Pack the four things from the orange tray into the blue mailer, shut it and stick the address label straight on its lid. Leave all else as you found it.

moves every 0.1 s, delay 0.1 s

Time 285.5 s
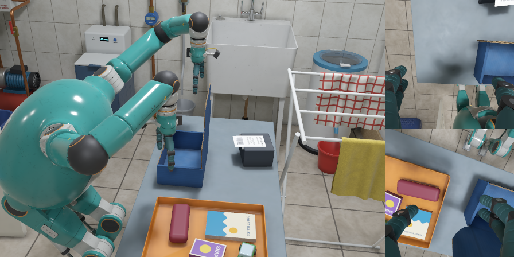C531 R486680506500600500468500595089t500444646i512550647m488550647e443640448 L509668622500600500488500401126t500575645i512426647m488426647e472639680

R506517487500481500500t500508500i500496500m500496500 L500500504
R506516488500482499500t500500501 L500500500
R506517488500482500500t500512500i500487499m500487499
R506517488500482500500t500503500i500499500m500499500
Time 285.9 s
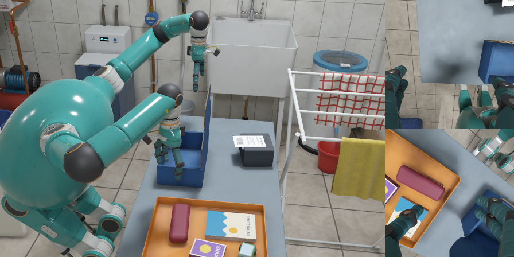C531 R489687500500600500444500583079t500449646i512546647m488546647e441643445 L510668624500600500488500401126t500575645i512426647m488426647e472639680

R506517488500482500500t500503499
R505516488500481500500
R506516488500481499500i500502500m500502500
R506517488500482499500
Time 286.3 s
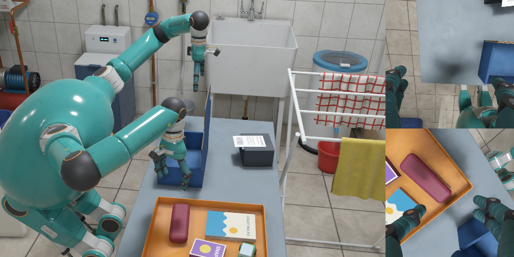C531 R491695495500600500423500563073t500454645i512545647m488545647e440647443 L510668624500600500488500401126t500575645i512426647m488426647e472639680

R506517488500482500500
R506517488500482500500
R506516488500482500500e496503497
R506516488500481500500
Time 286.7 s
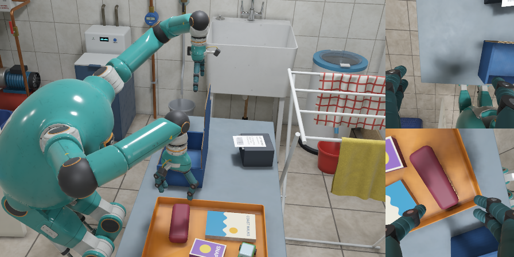C531 R494702490500600500408500540073t500454645i512545647m488545647e438650441 L510668624500600500488500401126t500575645i512426647m488426647e472639680

R506516488500481499500
R505517488500483499500
R505515489500484500500
R504512492500487500500
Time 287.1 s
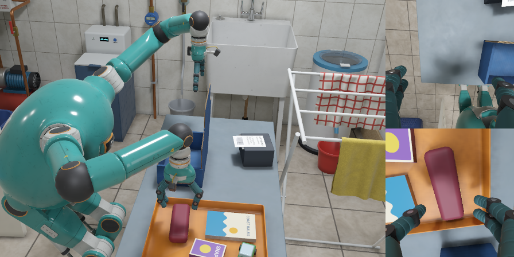C531 R496709484500600500401500515073t500454645i512545647m488545647e437652440 L510668624500600500488500401126t500575645i512426647m488426647e472639680

R504508494500490500500
R502504496
hold
hold
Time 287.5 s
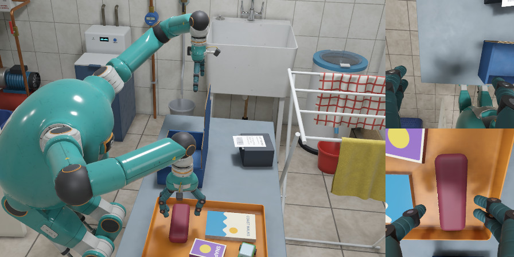C531 R497712482500600500400500502073t500454645i512545647m488545647e437653439 L510668624500600500488500401126t500575645i512426647m488426647e472639680

hold
R499501500
R498503500
R498505499500501500500
R498505499
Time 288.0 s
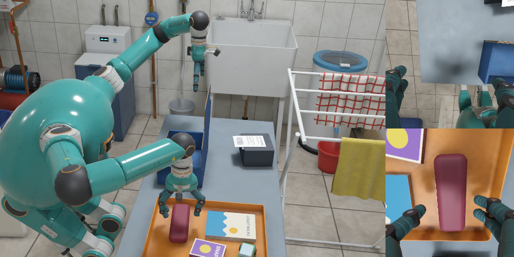C531 R497713482500600500400500503073t500454645i512545647m488545647e436653439 L510668624500600500488500401126t500575645i512426647m488426647e472639680

R498505498500501500500
R498505499
R499506499
R500506500
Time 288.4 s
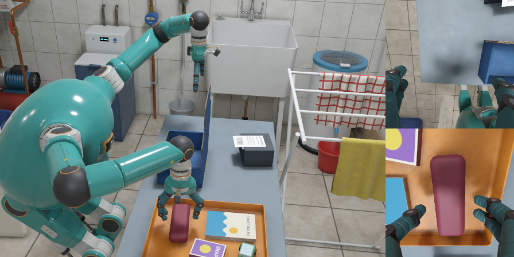C531 R496715482500600500400500504073t500454645i512545647m488545647e436654439 L510668624500600500488500401126t500575645i512426647m488426647e472639680

R500506500
R500506500
R500506500
R500506500
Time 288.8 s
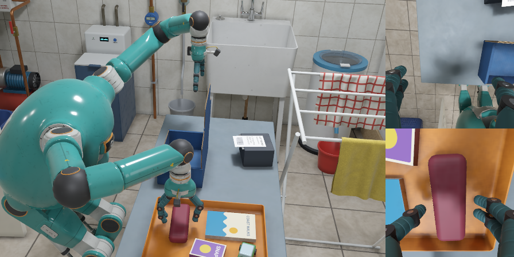C531 R496718482500600500400500504073t500454645i512545647m488545647e436655439 L510668624500600500488500401126t500575645i512426647m488426647e472639680

R500505500
R500505500
R500506500
R500506500
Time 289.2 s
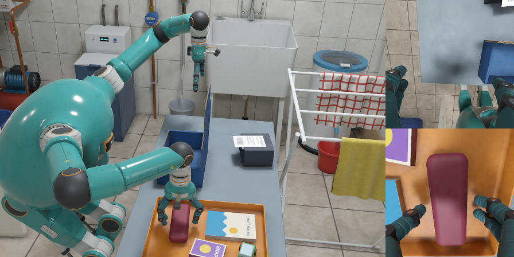C531 R496720482500600500400500504073t500454645i512545647m488545647e436655438 L510668624500600500488500401126t500575645i512426647m488426647e472639680

R500506500
R500506500
R500506500
R500500500
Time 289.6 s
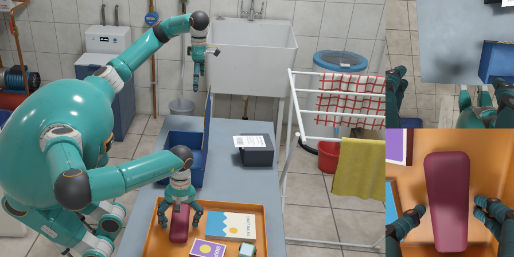C531 R496722482500600500400500504074t500454645i512545646m488545646e436656438 L510668624500600500488500401126t500575645i512426647m488426647e472639680

hold
hold
hold
hold
hold
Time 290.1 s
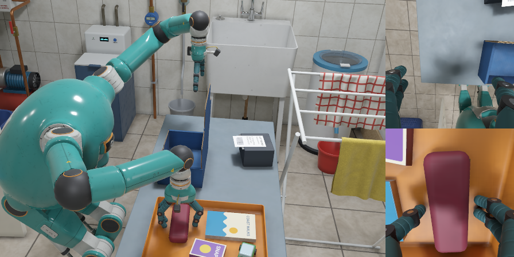C531 R496722482500600500400500504074t500454645i512545646m488545646e436656438 L510668624500600500488500401126t500575645i512426647m488426647e472639680

R500499500500501499500t500504500i500496500m500496500
R500497500t500512500i500488500m500488500
R500496500t500512500i500488500m500488500
R501497500t500512500i500488500m500488500
Rt500504500i500497500m500497500
